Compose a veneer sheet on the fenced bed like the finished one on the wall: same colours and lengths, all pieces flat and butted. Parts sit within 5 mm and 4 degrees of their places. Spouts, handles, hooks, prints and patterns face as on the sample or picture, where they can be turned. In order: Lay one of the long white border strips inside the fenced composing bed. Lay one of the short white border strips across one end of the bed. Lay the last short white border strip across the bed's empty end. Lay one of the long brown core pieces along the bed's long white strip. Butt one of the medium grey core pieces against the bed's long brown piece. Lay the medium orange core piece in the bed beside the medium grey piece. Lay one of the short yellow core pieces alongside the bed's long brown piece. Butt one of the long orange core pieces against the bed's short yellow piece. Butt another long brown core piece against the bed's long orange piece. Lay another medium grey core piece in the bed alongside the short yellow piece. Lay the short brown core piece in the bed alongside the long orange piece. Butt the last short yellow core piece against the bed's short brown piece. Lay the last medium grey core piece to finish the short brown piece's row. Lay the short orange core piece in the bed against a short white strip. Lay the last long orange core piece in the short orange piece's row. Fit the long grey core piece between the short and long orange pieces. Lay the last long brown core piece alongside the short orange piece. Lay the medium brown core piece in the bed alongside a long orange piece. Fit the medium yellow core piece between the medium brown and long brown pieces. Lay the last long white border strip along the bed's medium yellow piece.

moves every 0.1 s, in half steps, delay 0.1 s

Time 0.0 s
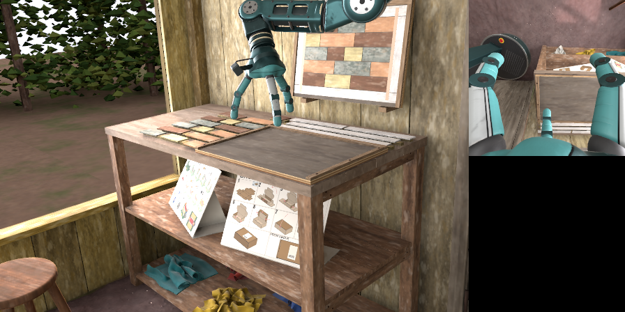C517 R517563536500600500476500597148t500416653i573542653m427542653e575502530

hold
B500500501
B500500505
B500500511
B501500517
B501500522
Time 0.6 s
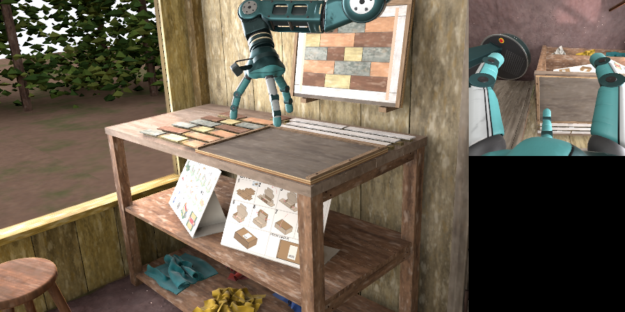C517 R517563535500600500475500597148t500416653i573542653m427542653e574502529

B501500527
B501500532
R500500498 B502500537
B502500542
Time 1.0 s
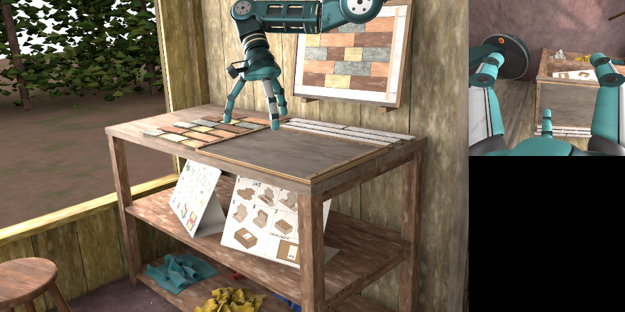C517 R513563526500600500467500595148t500416653i573542653m427542653e571502525

B502500547
B502500551
R500500498 B503500555
B503500559
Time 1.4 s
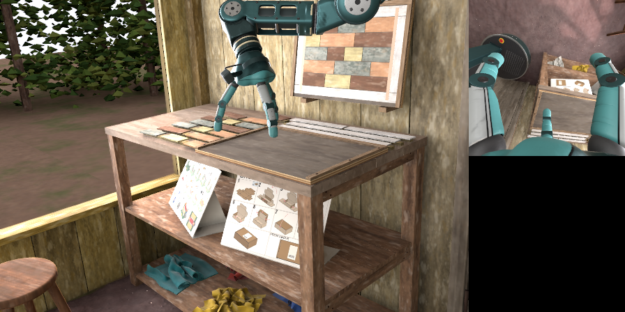C517 R509563509500600500455500589148t500416653i573542653m427542653e567502516

B503500564
B503500567
B503500571
B503500574
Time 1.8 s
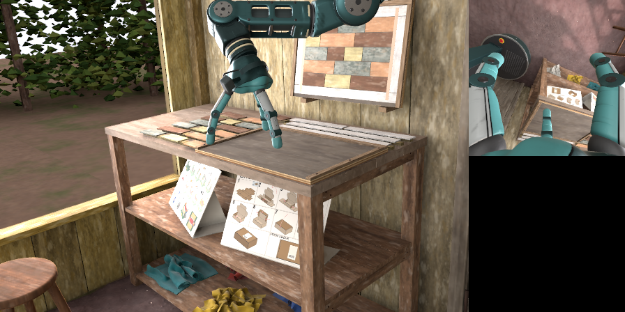C517 R507563486500600500439500579148t500416653i573542653m427542653e562502503

B503500577
B503500579
B504500581
B504500583
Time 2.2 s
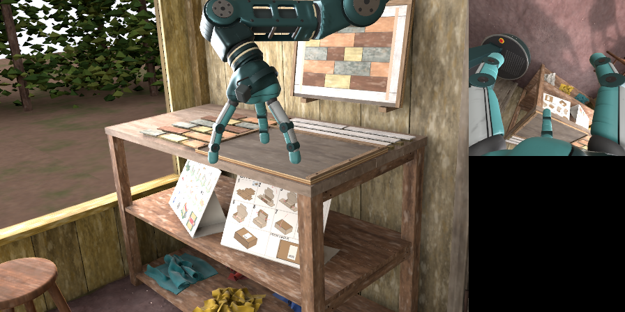C517 R511563457500600500423500564148t500416653i573542653m427542653e561502486

B504500586
R500500498 B504500587
B504500588
B504500589
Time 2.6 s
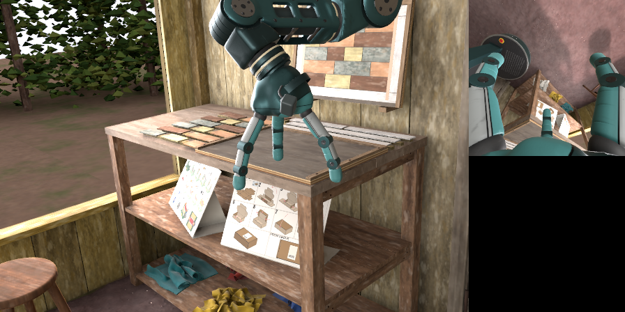C517 R522563427500600500410500543148t500416653i573542653m427542653e563502468

B504500590
B504500590
B504500589
B504500588
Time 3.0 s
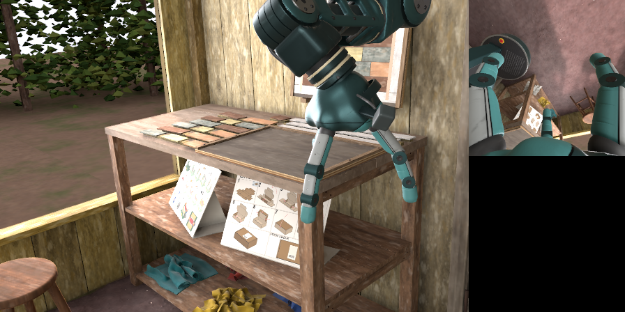C517 R541563400500600500402500518148t500416653i573542653m427542653e570502450

B504500587
B504500586
B504500585
B504500583
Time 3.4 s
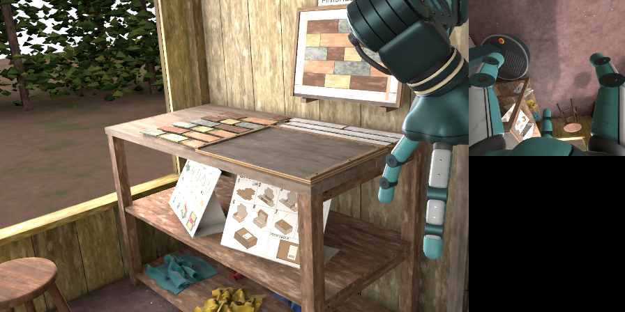C517 R566563379500600500400500492148t500416653i573542653m427542653e581502435

B503500580
B503500577
R500498502 B503500575
B504500572
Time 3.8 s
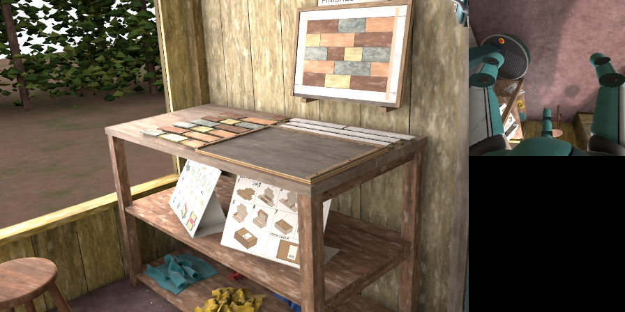C517 R593563366500600500405500469148t500416653i573542653m427542653e595502424

B504500569
R498500500 B503500564
B503500561
B503500556
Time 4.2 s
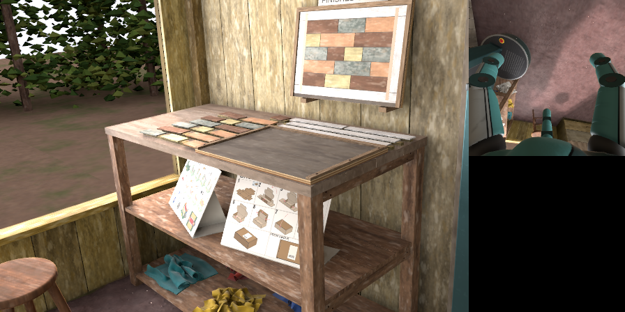C517 R619563361500600500413500450148t500416653i573542653m427542653e608502418

B503500552
B502500548
B502500543
R498500500 B502500538
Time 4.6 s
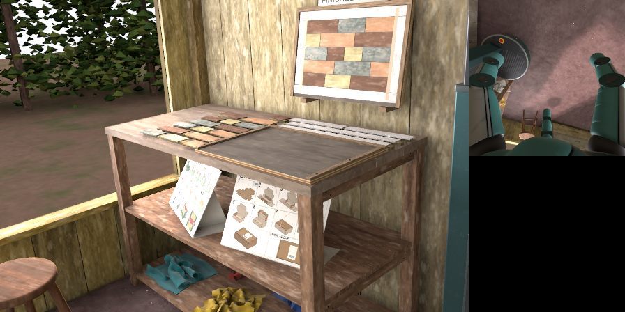C517 R638563360500600500422500437148t500416653i573542653m427542653e619502415

B501500533
B501500528
B501500522
B501500517
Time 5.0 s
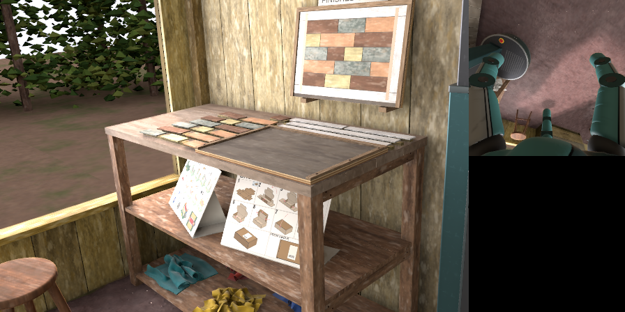C517 R651563361500600500429500429148t500416653i573542653m427542653e627502414

R498500500 B501500512
B501500507
R498500500 B501500501
B503500496
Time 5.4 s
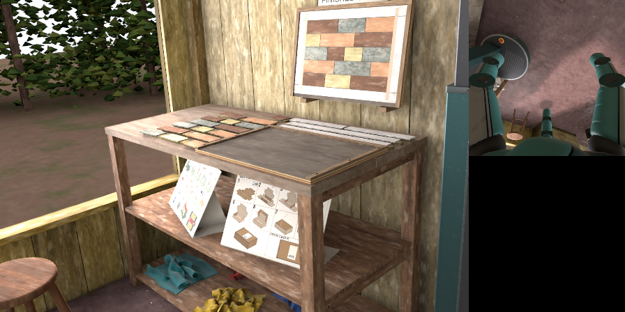C517 R656563362500600500432500427148t500416653i573542653m427542653e629502413

B508500490
B513500484
B517500479
R494500496 B521500475
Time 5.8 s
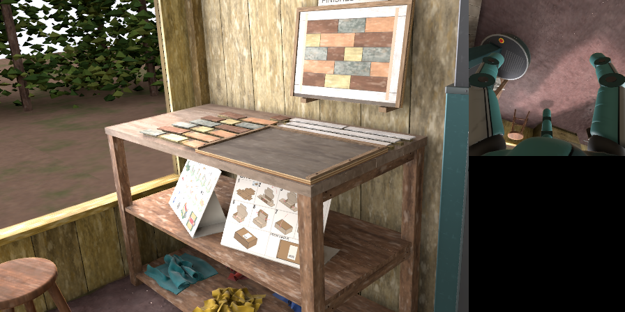C517 R651563359500600499430499429148t500416653i573542653m427542653e625502411

B526499470
B530499465
B534499460
B538499456
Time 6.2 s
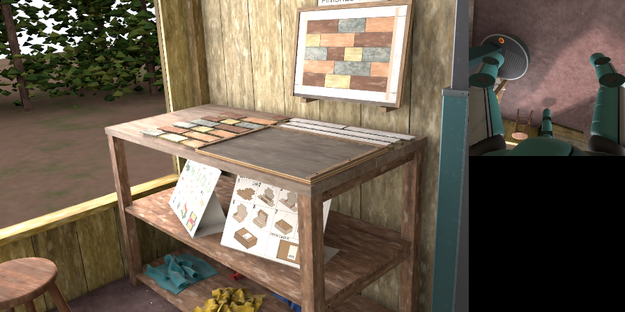C517 R631563350500600500424500435148t500416653i573542653m427542653e611502405

B542498450
R496502498 B546498445
B549498442
B552497438
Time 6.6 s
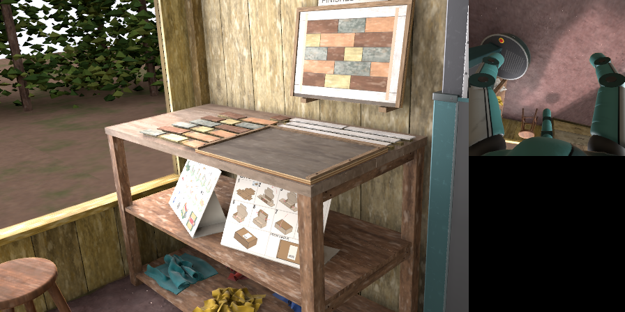C517 R598563339500600500415500447148t500416653i573542653m427542653e586502396

B555497433
R498498502 B558496430
B561496428
B563495425
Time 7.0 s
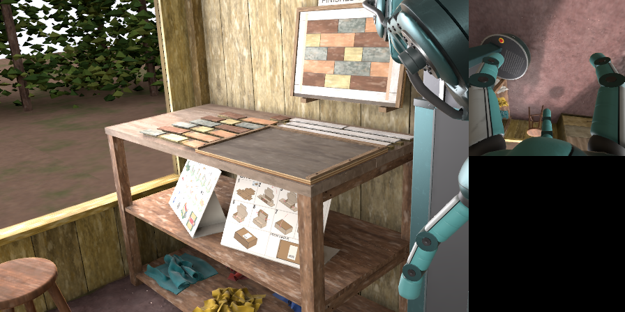C517 R552563333500600500407500464148t500416653i573542653m427542653e551502391

B566495423
B568495421
B569495419
B570494416
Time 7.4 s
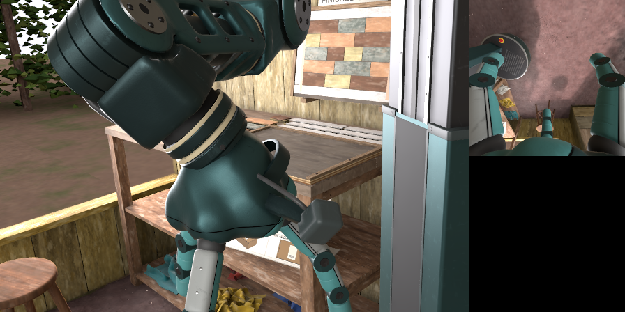C517 R497563336500600500401500486148t500416653i573542653m427542653e509502393

R498498504 B572494414
B573494415
B574494414
B574493413
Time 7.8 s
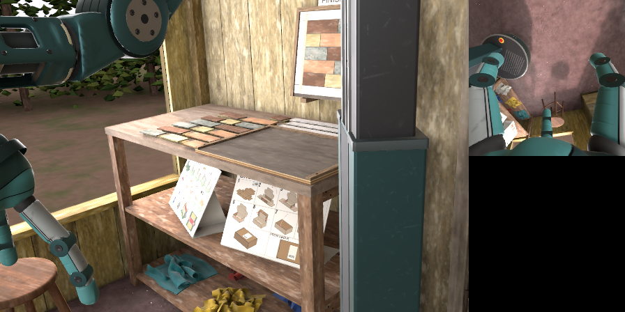C517 R438563355500600500401500512148t500416653i573542653m427542653e465502407

B574493413
B573493414
B573493416
B572493416
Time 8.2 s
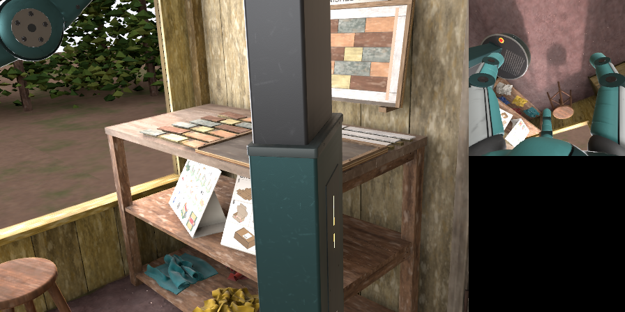C517 R385563390500600500407500537148t500416653i573542653m427542653e424502433

B571494418
B570494419
B569494420
B567494422
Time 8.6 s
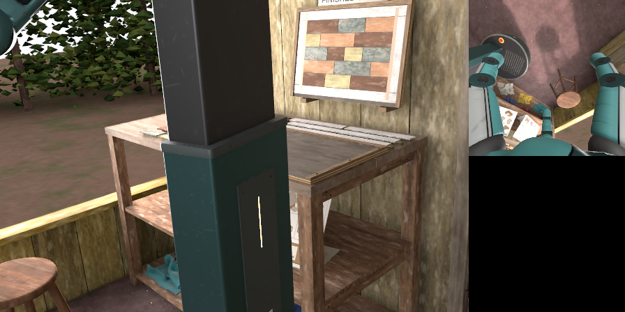C517 R344563435500600500420500560148t500416653i573542653m427542653e393502466

B565495426
B563495430
B560495433
R504498498 B557496436
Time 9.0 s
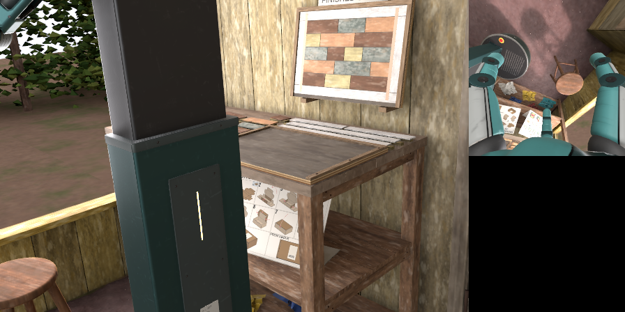C517 R317563485500600500436500577148t500416653i573542653m427542653e372502504

B553496441
B551497445
B547497449
B544498453
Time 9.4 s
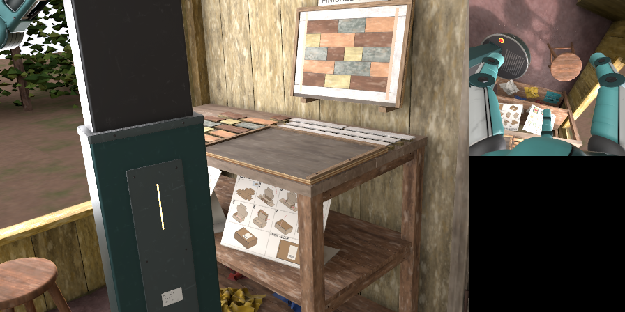C517 R305563530500600500452500588148t500416653i573542653m427542653e362502538

B540498457
B537498462
B532499466
B528499473
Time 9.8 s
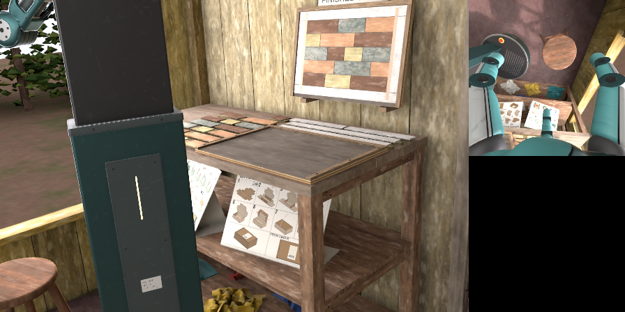C517 R301563566500600500466500594148t500416653i573542653m427542653e359502565

R500500496 B524499477
B520500481
R500498496 B515500486
B511500489
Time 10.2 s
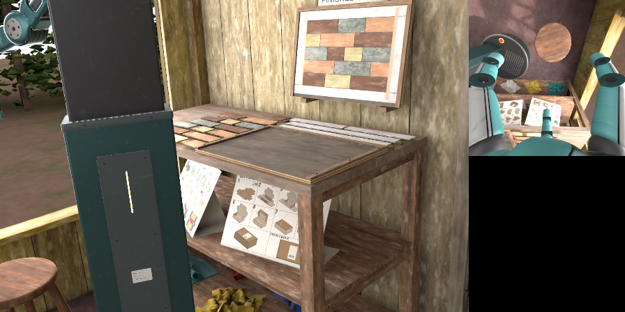C517 R301563586500600500474500597148t500416653i573542653m427542653e359502581

B507500492
hold
B501500492
B501500483
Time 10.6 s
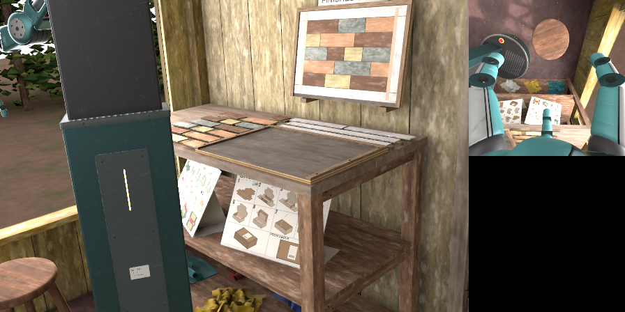C517 R302563592500600500476500597148t500416653i573542653m427542653e359502585

B502500471
B503500462
B504500453
R502500504 B505500446
